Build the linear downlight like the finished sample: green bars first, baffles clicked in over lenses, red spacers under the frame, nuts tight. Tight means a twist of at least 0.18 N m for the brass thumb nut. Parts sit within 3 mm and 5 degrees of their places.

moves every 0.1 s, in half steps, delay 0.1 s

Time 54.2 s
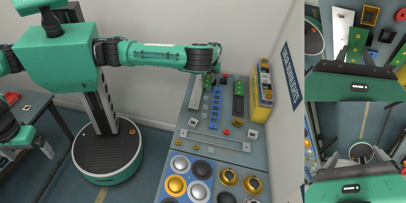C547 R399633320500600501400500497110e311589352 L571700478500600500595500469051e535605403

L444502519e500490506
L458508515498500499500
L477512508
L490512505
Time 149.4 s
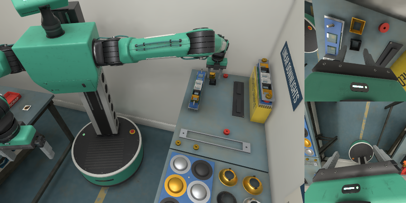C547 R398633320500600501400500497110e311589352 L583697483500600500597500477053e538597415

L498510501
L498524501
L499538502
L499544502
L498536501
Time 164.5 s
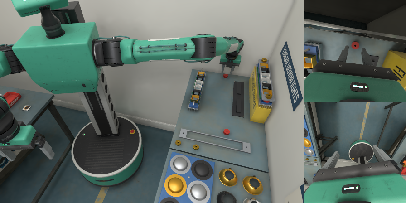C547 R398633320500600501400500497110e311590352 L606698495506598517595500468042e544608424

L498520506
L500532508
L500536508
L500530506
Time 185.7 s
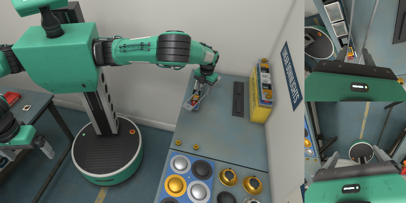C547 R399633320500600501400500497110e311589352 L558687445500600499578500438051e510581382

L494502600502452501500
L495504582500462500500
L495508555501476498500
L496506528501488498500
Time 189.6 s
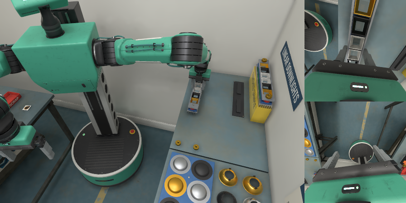C547 R398633320500600501400500497110e311589352 L554696459500600501595500468051e521588390

hold
L498498499
hold
L498498499499500502511
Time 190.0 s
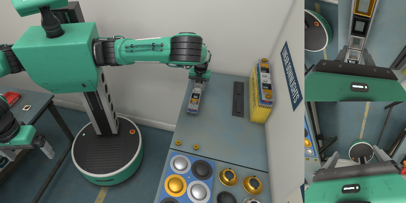C547 R399633320500600501400500497110e311589352 L554697458500600501595500468051e521588390

hold
hold
hold
L499496504
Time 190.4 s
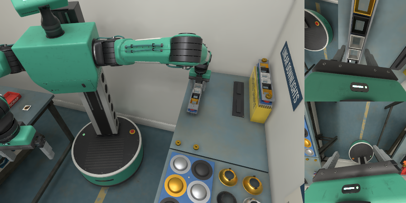C547 R398633320500600501400500497110e311589352 L554697458499600501595501468062e521588389

L498484501
L495470494498498499477
L483460466498492499500
L470460437501484498500
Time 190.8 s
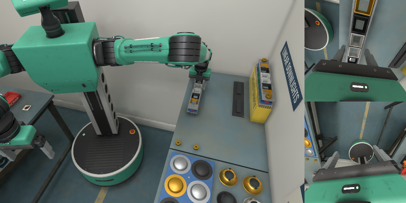C547 R399633320500600501400500497110e311589352 L554693457499600500595501469052e519587388

L459474413501478498500e417474434
L454488401500474500500e412480437
L455496397499472502500
L454498399499472502500
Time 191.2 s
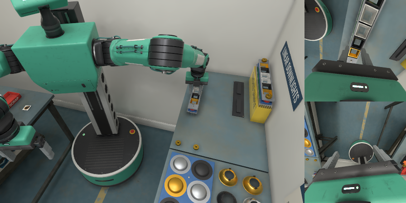C547 R398633320500600501400500497110e311589352 L546688438500600501599500485039e504581376

L452500399498474499500
L453498397498474499500
L452498399500474500500e396500457
L453498397499472502500
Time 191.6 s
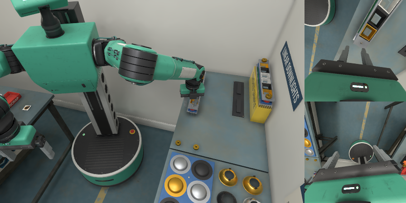C547 R398633320500600501400500497110e311589352 L536689416500600501600500504039e483581365

L453498397498472501500
L455498397498472499500
L454502399498474499500
L454508401498476499500e410516487
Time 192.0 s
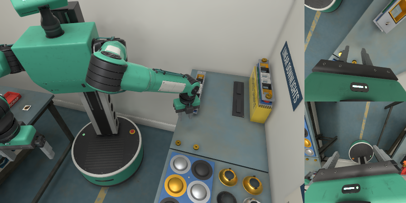C547 R399633320500600501400500497110e311589352 L527689394500600501597500524039e461582358

L459528413500480500500e432524489
L467544426500484500500
L478546452
L488534476498496501500
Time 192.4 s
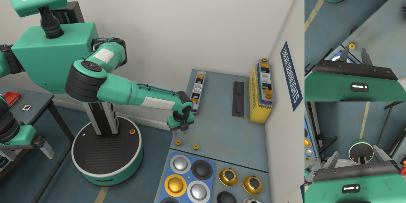C547 R398633320500600501400500497110e311589352 L519696377500600501593499537039e446587355

L496518493
hold
hold
hold
hold
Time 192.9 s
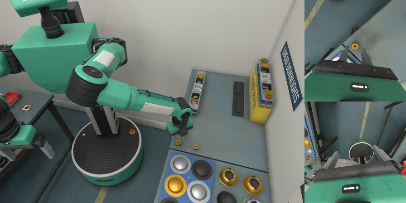C547 R398633320500600501400500497110e311589352 L519699375500600500593500537039e446590354

L498506501
L498518501
L499530502
L499536502
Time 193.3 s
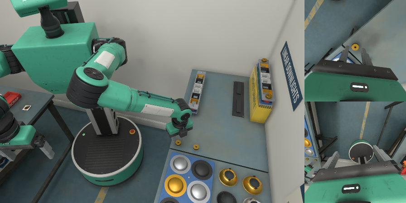C547 R398633320500600501400500497110e311589352 L518702375500600500593500538039e446592353

L499530502
L498518501
hold
L498500501
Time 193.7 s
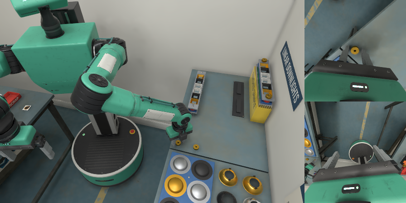C547 R399633320500600501400500497110e311589352 L519708374500600500593500537039e448596352

hold
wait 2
L498498501501498498483
hold
L499498502500500500500
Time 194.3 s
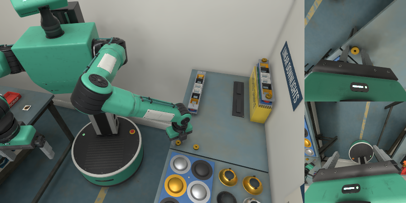C547 R399633320500600501400500497110e311589352 L519708374500600500593500538029e448596352

hold
L499490502
L497476503
L498450506500498500500e489468509
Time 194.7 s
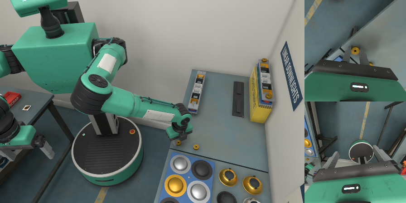C547 R398633320500600501400500497110e311589352 L519708374500600500593500538026e448596352

L503422511500496500500e485448516
L510412530500490500500
L519420556500478500500
L528446577500470500500
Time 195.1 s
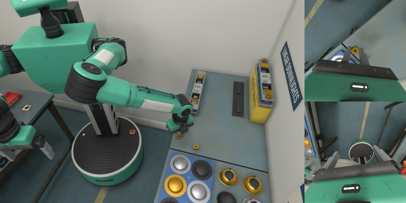C547 R398633320500600501400500497110e311589352 L519694377500600500591500541026e446587355

L533474589500464500500e558484508
L535494595500462500500e575494507
L534498597500462500500e579504506
L534498597501462498500e582506511
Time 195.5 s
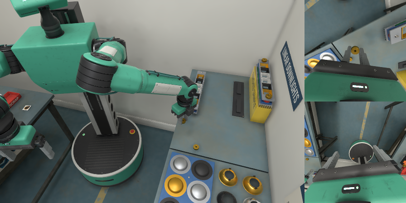C547 R398633320500600501400500497110e311589352 L526687394500600500578500562026e457582358

L534498597501462498500
L533498595500464500500
L532500592502466501500
L526506576502472501500
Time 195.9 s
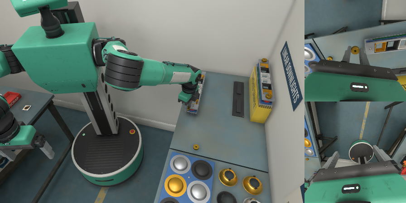C547 R398633320500600501400500497110e311589352 L533687414500600499559501581026e476583361

L517510551501482498500
L509510528501490498500
hold
hold
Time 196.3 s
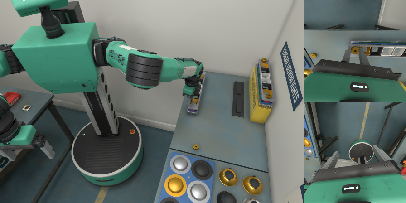C547 R399633320500600501400500497110e311589352 L538689426500600500546500589026e487586364

hold
hold
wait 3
L504498499
L514500494
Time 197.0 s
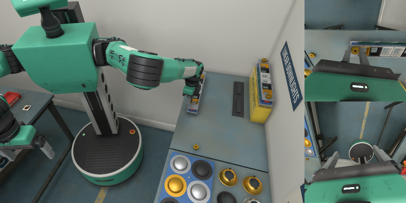C547 R399633320500600501400500497110e311589352 L538690426500600500546500589026e488586364

L521504492e508502502
L522508490498500499500e510504503
L514510494e506506500
L504510499
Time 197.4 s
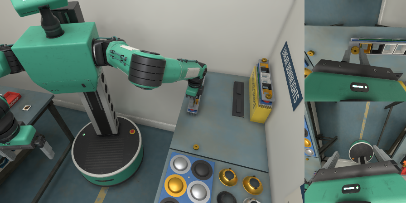C547 R399633320500600501400500497110e311589352 L542691424500600500546500589026e490587365

L499510502
L498508501
L499506502
hold
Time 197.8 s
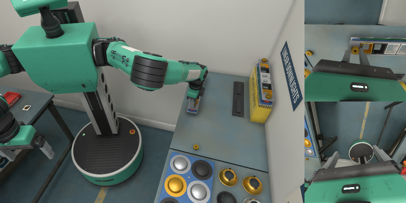C547 R398633320500600501400500497110e311589352 L542693423500600500546500589026e491588365

hold
L499498502500532500500
L499498502500566500500
L499498502501594498500e501490504
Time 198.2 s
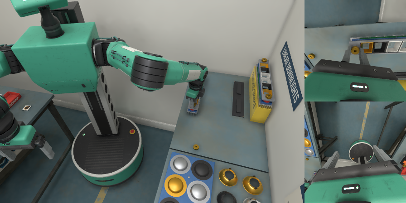C547 R398633320500600501400500497110e311589352 L542693423500600500558500581026e491589365

L499498502501610498500
L499498502501616498500e502486507
L499498502501618498500
L499498502501618498500e502484509
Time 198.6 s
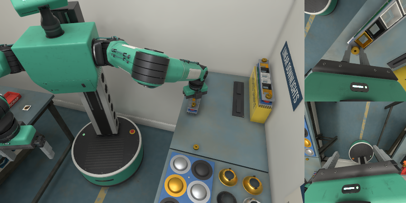C547 R398633320500600501400500497110e311589352 L542694423500600500598500517026e492586366

L498498501501620498500
L498498501501618498500
L498498501500618500500e505482512
L498498501500618500500
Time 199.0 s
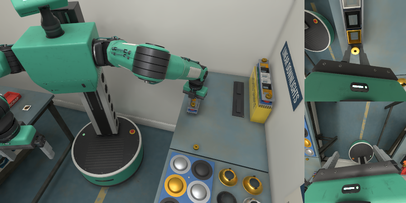C547 R399633320500600501400500497110e311589352 L542694423500600500578500437026e492583368

L498498501500618500500
L498498501500618500500e506480514
L498498501500620500500
L498498501500618500500
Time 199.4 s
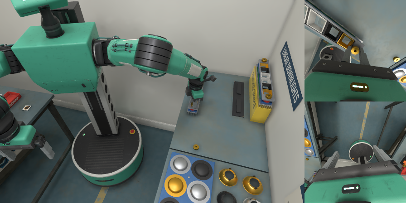C547 R399633320500600501400500497110e311589352 L543694423500600500504500400026e494579371

L498498501501618498500e505478518
L498498501501618498500
L498498501500620500500e511472526
L497498503500620500500
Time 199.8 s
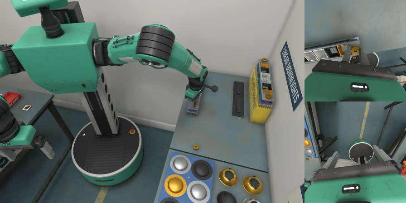C547 R398633320500600501400500497110e311589352 L543694423500600500428500431026e496574376

L498498501500616500500
L498498501500602500500
L499498502501584498510e511478528
L499498502498548499509
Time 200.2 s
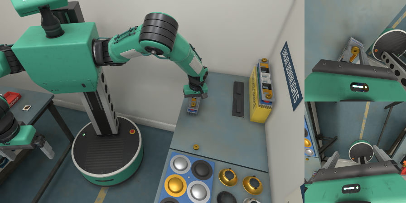C547 R398633320500600501400500497110e311589352 L542694423500600500400500494026e499568381

L498498501498518499500
L498496501500502500500
L498496501
L499498502500498500500
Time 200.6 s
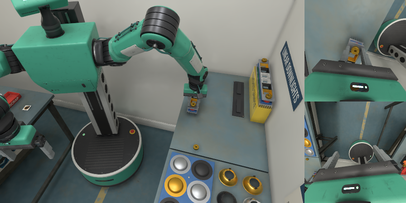C547 R399633320500600501400500497110e311589352 L542694423500600500401500516035e500566385

hold
hold
hold
L498498501500468500500
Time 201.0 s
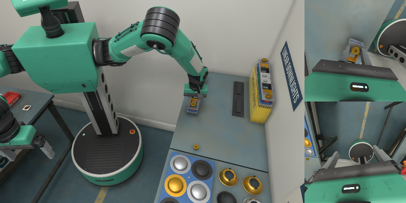C547 R399633320500600501400500497110e311589352 L543694423500600500401500515035e500566385

L498498501500432500500
L498496501500404500500
L498496501500390500500
L497498503500382500500e486530469
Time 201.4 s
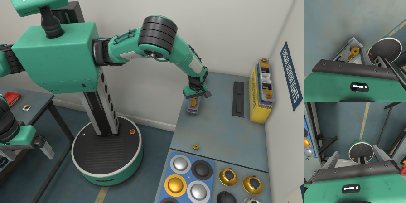C547 R398633320500600501400500497110e311589352 L543694423500600500406500465035e498570380

L499498504500380500500
L499498502498380501500
L499498502498380501500
L498498501500380500500e489524480
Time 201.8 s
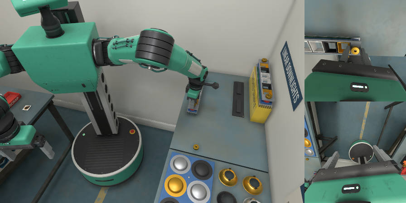C547 R399633320500600501400500497110e311589352 L543694423500600500465500406035e495576374

L498498501500380500500
L497498503500380500500
L497498503499380502500
L499498502499380502500e492520485
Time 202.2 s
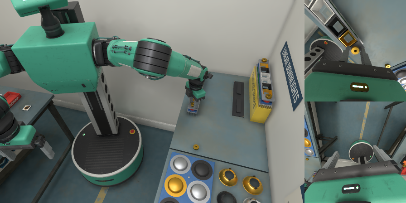C547 R398633320500600501400500497110e311589352 L542694424500600500549500413035e494581370

L499498502498380499500
L498498501500378500500
L498496501500380500500e491516487
L499496502500380500500
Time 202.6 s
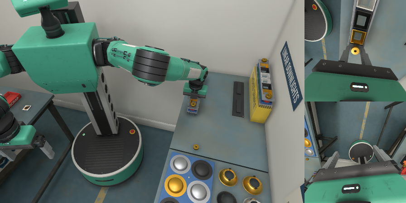C547 R399633320500600501400500497110e311589352 L542694423500600500598500481035e492585367

L499498502500380500500
L498498501500380500500e491514489
L498498501500380500500
L498498501498380499500
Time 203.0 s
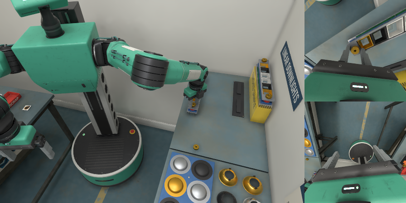C547 R399633320500600501400500497110e311589352 L542693423500600500578500562035e491588365

L499498504500380500500
L499498504500380500500e495510494
L498498501500382500500
L498498501498394499500
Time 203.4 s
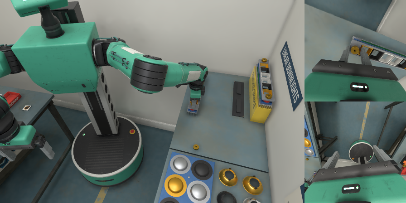C547 R398633320500600501400500497110e311589352 L543694424500600500504500600035e490590364

L498498501500416500488
L498498501500452500500
hold
hold
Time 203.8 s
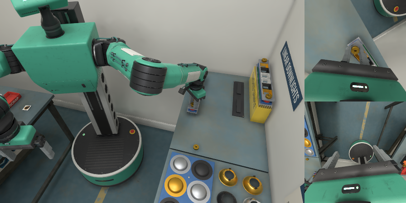C547 R398633320500600501400500497110e311589352 L542694423500600500457500590026e490592363

L499498502500508500500
L499498502500534500496
L499498502500564500500e501492502
L499498502500592500500
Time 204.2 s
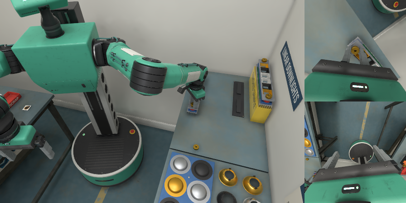C547 R398633320500600501400500497110e311589352 L542694423500600500470500596026e490592363

L499498502500610500500
L499498502500618500500e501490504
L498498501501620498500
L498498501499622498500
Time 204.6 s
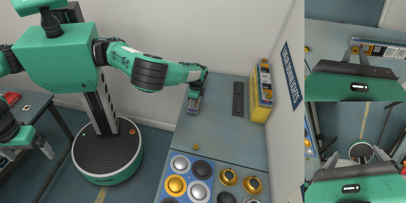C547 R398633320500600501400500497110e311589352 L542694423500600500546500589026e491590364

L498498501500620500500e502486507
L499498502500620500500
L499498502500620500500
L499498502500622500500
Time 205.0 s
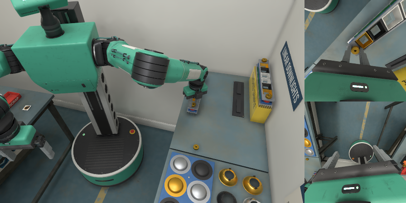C547 R398633320500600501400500497110e311589352 L542694423500600500597500522026e492586366

L499498502500620500500e505482512
L499498502498620499500
L498498501498620499500
L499498502501620498500
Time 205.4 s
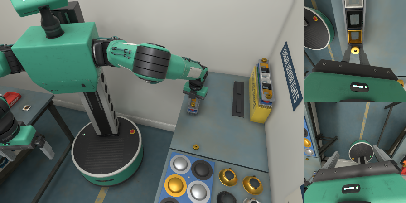C547 R398633320500600501400500497110e311589352 L542694423500600500580500441026e493583368

L499498502501622498500e503480511
L499498502499622498500
L498496501498620499500
L498496501500620500500e504478516
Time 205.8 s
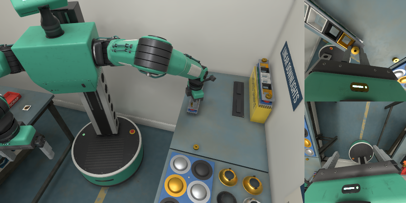C547 R398633320500600501400500497110e311589352 L542694423500600500507500400026e494579371

L498496501500620500500
L498496501500620500500
L498496501501620498500e509474526
L498496501499622498500
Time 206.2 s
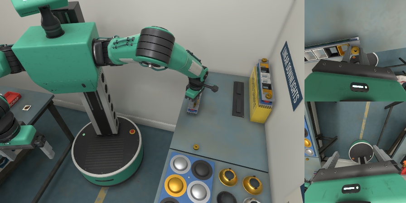C547 R399633320500600501400500497110e311589352 L542694423500600500429500430026e496575375

L498496501498618499500
L498496501500604500500e511474528
L498496501500584500510
L498496501500550500508
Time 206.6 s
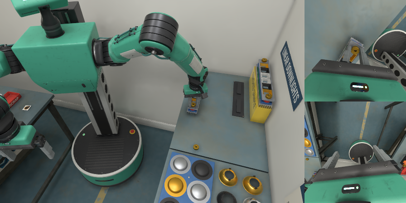C547 R399633320500600501400500497110e311589352 L542694423500600500400500494026e499568381

hold
hold
hold
L499498502498498499500
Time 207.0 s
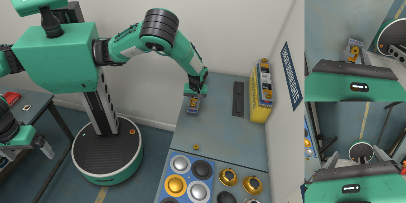C547 R398633320500600501400500497110e311589352 L542694423500600500401500516034e499566384

hold
hold
hold
L498498501500468500500
